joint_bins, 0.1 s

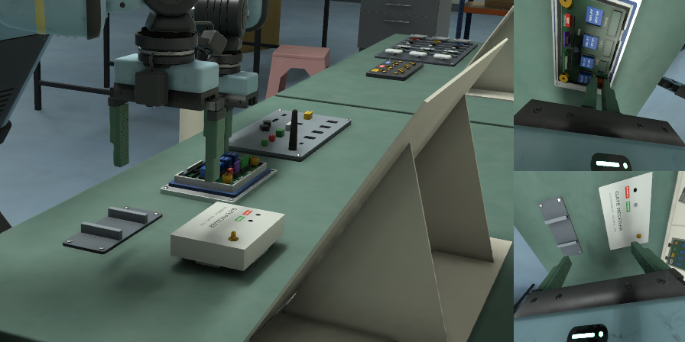R joints 133 39 -96 78 -83 92 -54, 610 -268 115, 1 0 -100, 100 5 1, 109. L joints 132 19 -104 94 -82 78 -13, 513 49 42, 1 -1 -100, -100 -5 -1, 10. Torso joints 327. Base. Camera 1104 -1095 412, -39 87 -30, 90 43 5

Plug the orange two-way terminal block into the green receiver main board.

128 128 128 128 128 128 128 254 128 128 128 128 128 128 128 0 128 128 128 128
